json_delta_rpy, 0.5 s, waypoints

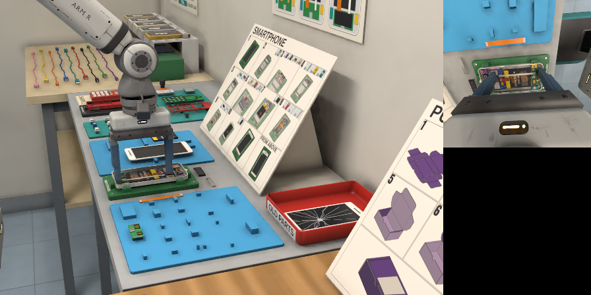R 462 14 41, 0 -5 -100, -100 -2 0, 92. Base. Camera 309 -1012 492, 27 89 -37, 96 -30 0

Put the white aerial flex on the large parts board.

{"arm": {"position": {"x": 0.3, "y": 0.0, "z": -7.7}, "rotation": {"roll": 0.0, "pitch": 0.0, "yaw": -0.1}}, "base": {"forward": 0.1, "left": 0.0, "turn_left": 0.0}}
